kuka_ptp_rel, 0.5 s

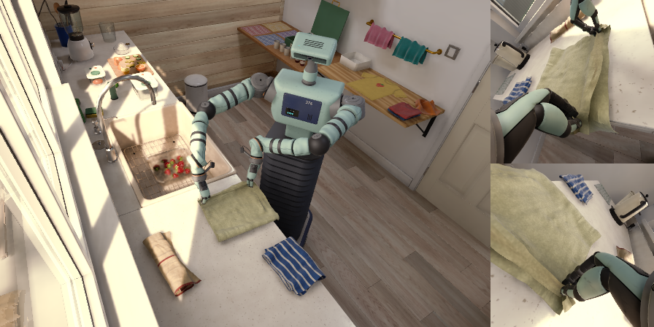R joints 66 52 -71 65 110 -58 -13, 590 -266 937, -7 -16 -98, 66 73 -17, 0, tips 13 31 105, 18 41 105, 2 39 105. L joints 90 5 -95 85 88 -97 149, 396 -116 937, -13 -3 -99, -96 -23 13, 0, tips 14 -37 103, 17 -48 105, 4 -44 104. Torso joints 336. Base. Camera 1442 237 2063, -70 -26 -67, -39 92 6

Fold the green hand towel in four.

R: PTP_REL {A1 -0.59, A2 0.33, A3 0.26, A4 0.31, A5 -0.08, A6 0.58, A7 -0.55}
L: PTP_REL {A1 -0.05, A2 -0.88, A3 -0.10, A4 -0.57, A5 0.04, A6 -0.13, A7 0.37}
